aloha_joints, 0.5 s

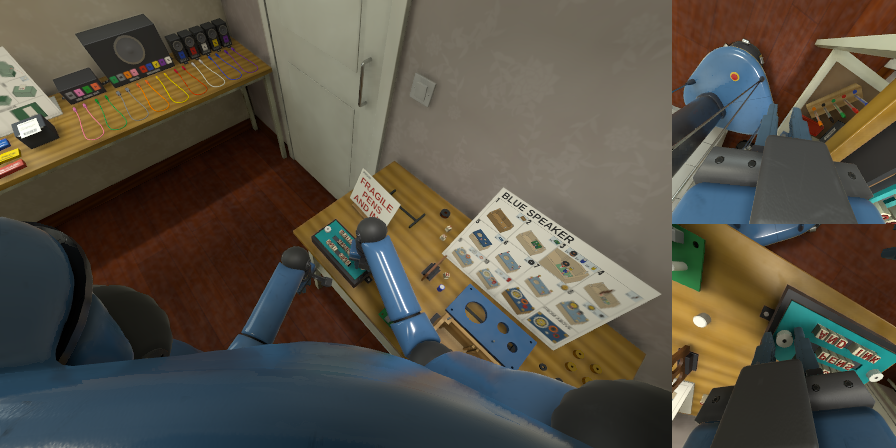R joints -29 7 92 0 -99 -148, 432 -20 831, 0 0 -100, 4 100 0, 30. L joints -10 -11 98 0 -86 79, 355 167 753, 0 0 -100, 93 -36 0, 20. Torso joints 732. Base. Camera 97 12 1642, 50 9 -86, 17 -98 0
[-0.178, -0.200, 1.706, -0.003, -1.503, 1.385, 0.21, -0.506, 0.130, 1.598, 0.002, -1.731, -2.591, 0.32, 0.732, 0.000, 0.000, 0.000]

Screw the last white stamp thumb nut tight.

[-0.178, -0.199, 1.705, -0.003, -1.502, 1.385, 0.21, -0.508, 0.129, 1.597, -0.002, -1.727, -2.462, 0.18, 0.732, 0.000, 0.000, 0.000]
